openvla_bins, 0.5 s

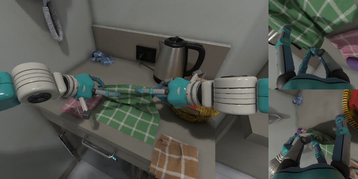R 73 9 426, -58 -1 82, -6 100 -3, 0, tips 0 -4 124, 76 0 122, 0 4 127, -75 0 122. L -122 -2 467, 42 5 91, -27 96 7, 0, tips 0 -1 123, 76 0 122, 0 -9 126, -83 0 119. Base. Head 13 41. Camera 533, 0 -75 -66

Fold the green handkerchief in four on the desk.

134 118 146 121 126 90 0 128 128 128 128 128 128 128 128 128 128 128 128 140 102 150 116 124 132 0 128 128 128 128 128 128 128 128 128 128 128 128 128 128 128 128 128
